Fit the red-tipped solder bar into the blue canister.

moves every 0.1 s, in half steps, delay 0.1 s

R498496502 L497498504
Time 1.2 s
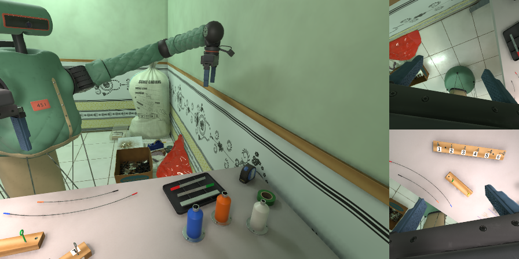C523 R407553326500600500469500405110e285480296 L517539481500600500470500405110e448504586

R498496502 L498496502502504500500
L496496497502508500500
L494498489506514501500
L490498480510524500500
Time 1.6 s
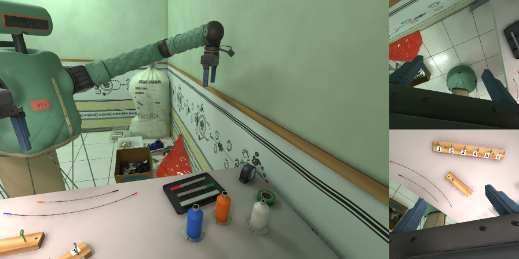C523 R407553326500600500469500405110e284480296 L516539480499600503464502407110e449503584

L486498469514530501500
L483500462516532501496
L481504453516534503500e523488435
L480508445514534503492e522486429
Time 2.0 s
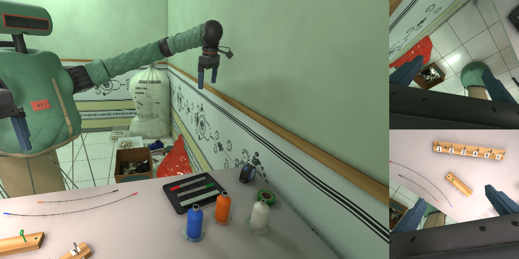C523 R407553325500600500469500405110e285480296 L513539471500599514443511419106e453501574

L478512438514534501500
L478516438516532501494e522490421
L478520438516534503500e516480420
L478524438514534503494e506464418
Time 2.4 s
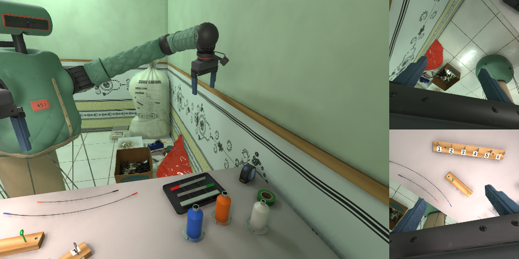C523 R407553325500600500469500405110e285480296 L509543459503597524426518435096e455498563

L476526436514534501500e505466415
R497496504 L476530436514532501493e511488414
L480536439514532501500e516508418
L482540439514534503494e518516418
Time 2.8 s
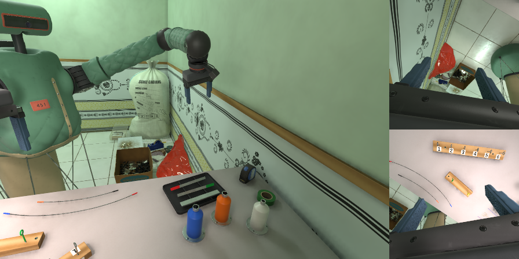C523 R407553325500600500469500405110e285480296 L504551442510593534411524462083e457491544

L480544437514534503500e517516416
L478548434516534501494
L478548436514532501500
L478550436514534501493
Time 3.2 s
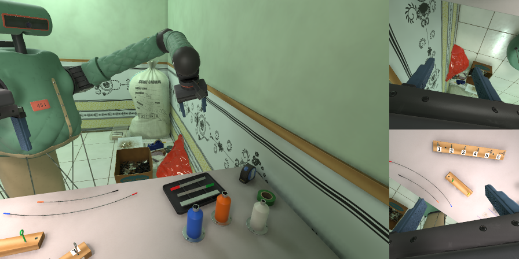C523 R407553325500600500469500405110e285480296 L500561428518589541404525488071e459494527

L480552437514534501500e509526412
L480552437514534503494e505524411
L482554439514534503500e503528413
L482554445516534501496
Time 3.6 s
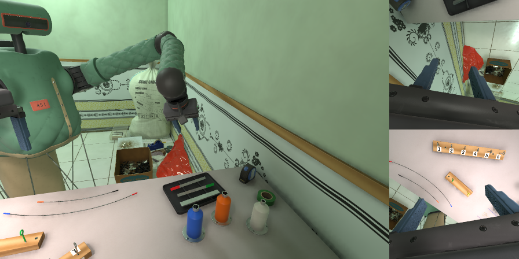C523 R407553325500600500469500405110e285480296 L496574414528585545404523516058e460498511

L484550450514534501500
L485548452514534501497
L488546459514534501500
L491542465514534503500
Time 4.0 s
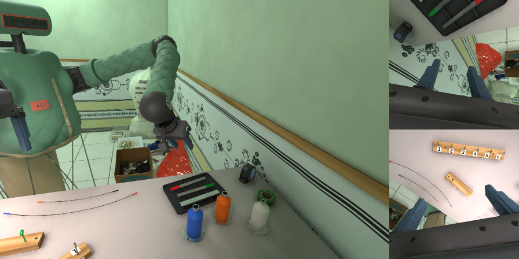C523 R407553325500600500469500405110e285480296 L493585403539580546411519542051e459503498

L490540469514534503500e495520446
L491536472514534501500
L495528476514532501500
L496528481516534503500
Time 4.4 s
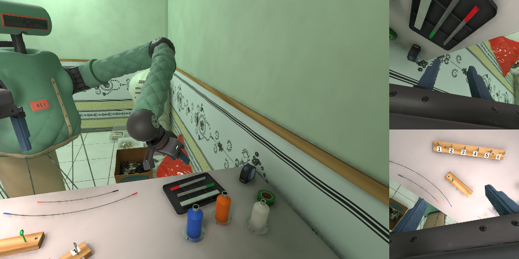C523 R407553325500600500469500405110e285480296 L491594396549575544425511565051e458505490

L498522487514532503500
L497520493512528500500
L499514496510524500500
L500510498508520502500
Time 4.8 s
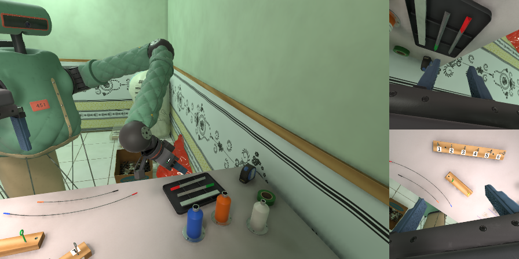C523 R407553326500600500469500405110e285480296 L491598393557572540441503580051e458506487

L500506502504514501500
L499504504502508500500
L500500502502504500500
hold
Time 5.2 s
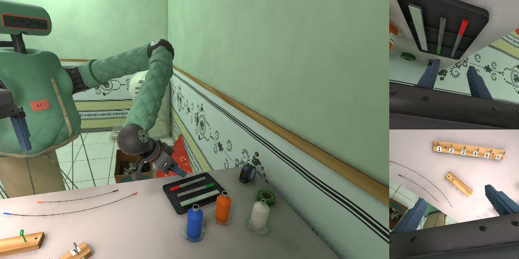C523 R407553326500600500469500405110e285480296 L491600393560571538447500585051e458506488

hold
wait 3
L497494505
hold
hold
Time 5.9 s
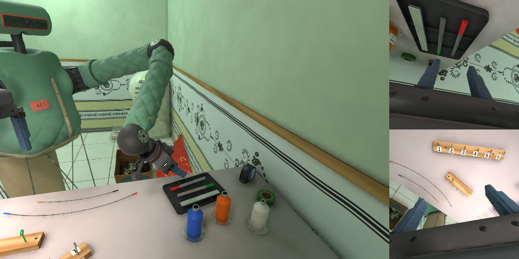C523 R407553326500600500469500405110e285480296 L491600394560571538447500585051e458506488

hold
L496522501500500500471e500520480
L494548501e503534474
L492560500e506546471
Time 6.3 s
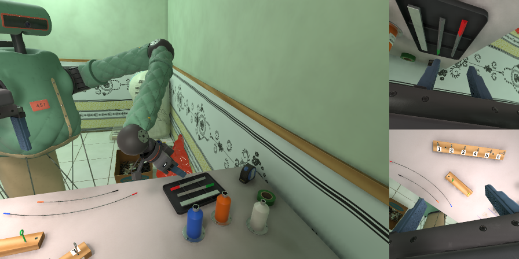C523 R407553326500600500469500405110e285480296 L491603393560571538447500585043e458508486

L492558500
L494548501
L496534501
L498520502
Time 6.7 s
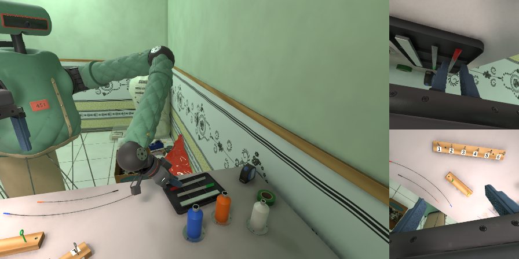C523 R407553325500600500469500405110e285480296 L490615393560571538447499585022e459515484

L498508502
hold
hold
L499496504500500500478
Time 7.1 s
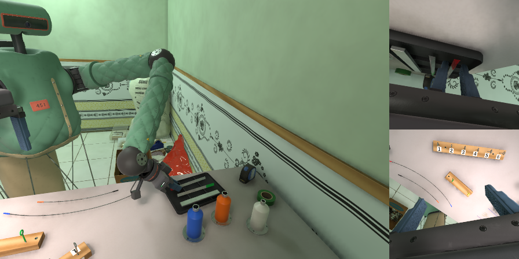C523 R407553325500600500469500405110e285480296 L489618393560571538447500585022e459516483

hold
hold
hold
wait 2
L500484500495500503500
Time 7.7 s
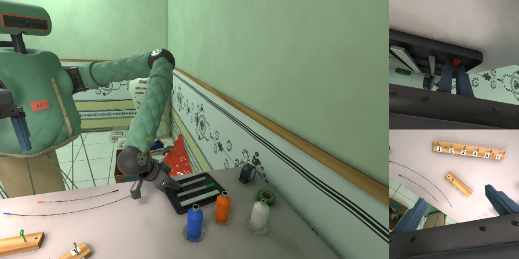C523 R407553325500600500469500405110e285480296 L489618393560571538447499585009e459516483

L501468496490498508500
L502444490483494515500e505492524
L504424482476490520500e507490534
L502410470473490525500e506492530
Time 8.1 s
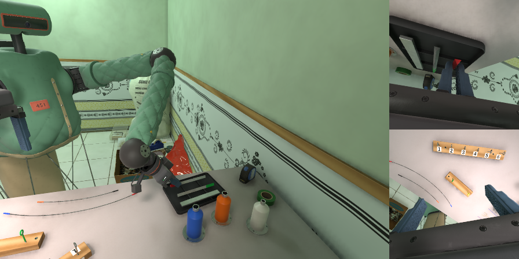C523 R407553326500600500469500405110e285480296 L490609391552579533444503583009e461512490

L502410462473490525500
L502414449473490525500
L504412442473490525500
L504416438473490525500e500514482
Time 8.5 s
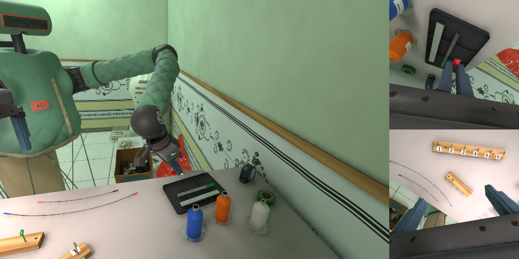C523 R407553326500600500469500405110e285480296 L491591381533592518437508577009e462512495

L504422438473490525500e497514473
L504428440473490525500
L505436444471490525500
L509448455471490523500
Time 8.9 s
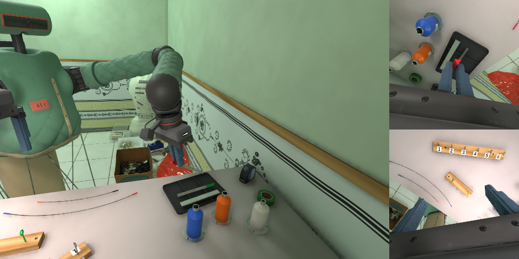C523 R407553325500600500469500405110e285480296 L492575367514599501429509570009e462514492

L511456464473492523500
L513464474475492524500e505534487
L511474484478492520500
L508480491483494513500
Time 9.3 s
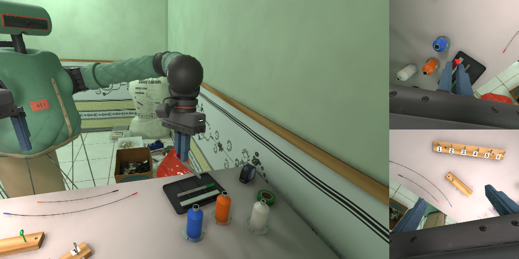C523 R407553326500600500469500405110e285480296 L495566359496598482423509563009e463520492

L505488495488496508500
L502494498495498505500
L498496502
hold
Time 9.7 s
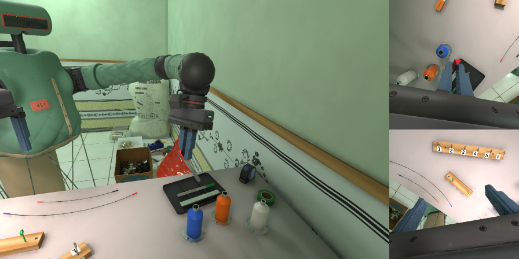C523 R407553326500600500469500405110e285480296 L496565358491596475421508561009e464522493

hold
L502494500495498503500
L507490497490496508500
L512488490485494515500
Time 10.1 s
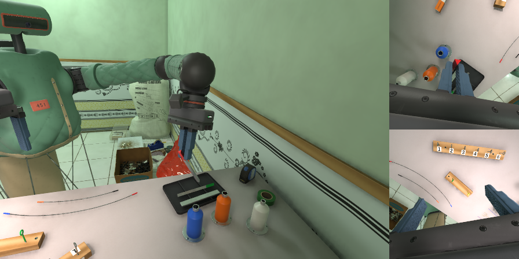C523 R407553326500600500469500405110e285480296 L496564357489596473420508560009e464524494

L516486483480494518500
L516488479476492520500
L516492479475490522500e504550482
L516498481475490524500e504552480
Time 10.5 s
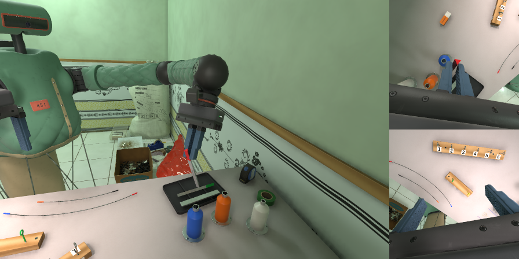C523 R407553325500600500469500405110e285480296 L500562353478588458416505554009e466532494

L516502483475492522500e501556486
L516506489478492518500
L513506496480494516500
L508500502485496511500
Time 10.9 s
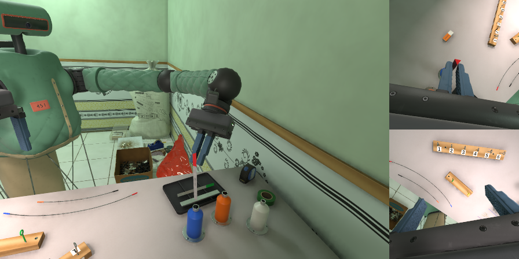C523 R407553326500600500469500405110e284480296 L504564349468576443412500548009e467542495

L505502503493496507500
hold
hold
hold
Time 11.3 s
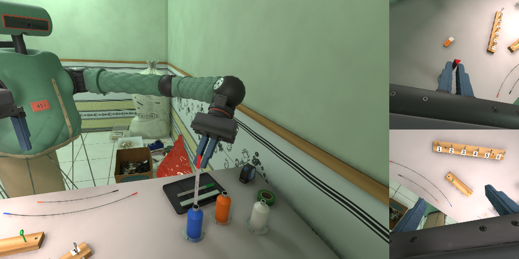C523 R407553326500600500469500405110e284480296 L505564349466571438412498547009e467544496

hold
L499502504
L499508504
L499510504
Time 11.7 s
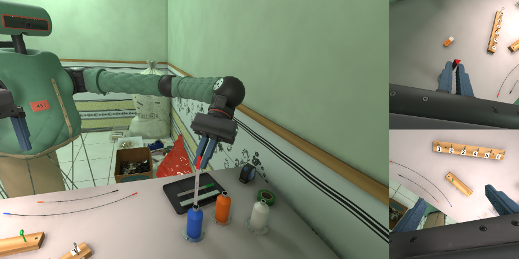C523 R407553326500600500469500405110e284480296 L505566349466571438412498547009e467545496

L497506504
L497506504
L498506502
hold
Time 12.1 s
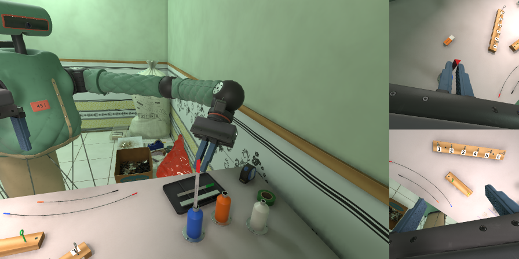C523 R407553326500600500469500405110e284480296 L505568349466571438412498547009e468547496

hold
L499496504
hold
L497500504
L497512504
L499526504e497522483
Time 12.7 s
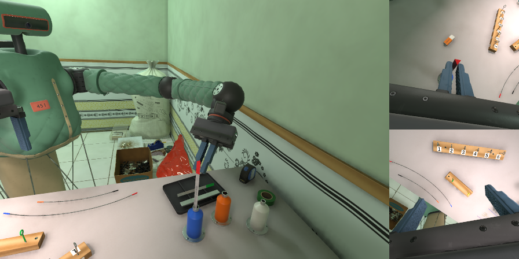C523 R407553326500600500469500405110e284480296 L505568349466571438412499547009e468547496

L500544502e497526483
Re516504499 L498558502e497536485
L497562504e495546487
L497554504e495540485
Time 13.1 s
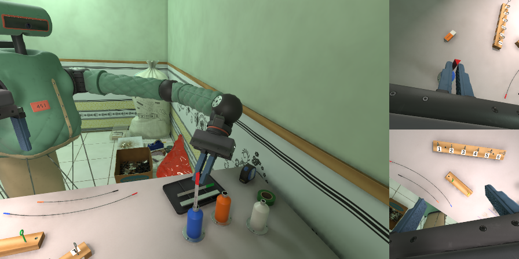C523 R407553325500600500469500405110e285480296 L505580349466571438412498547009e468554497

L497546504e495530483
L500534502
L500516502
L498508502
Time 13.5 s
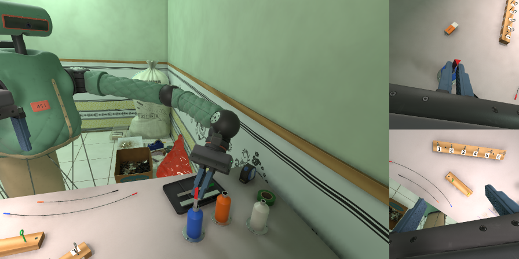C523 R407553326500600500469500405110e284480296 L505590349466571438412498547009e468558497

L497502504
hold
hold
hold
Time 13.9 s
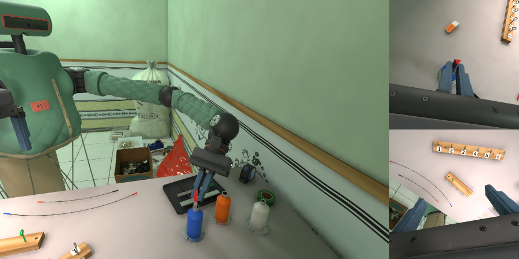C523 R407553326500600500469500405110e284480296 L505591349466571438411499547009e468559498

L500498502500500500521
hold
hold
hold
hold
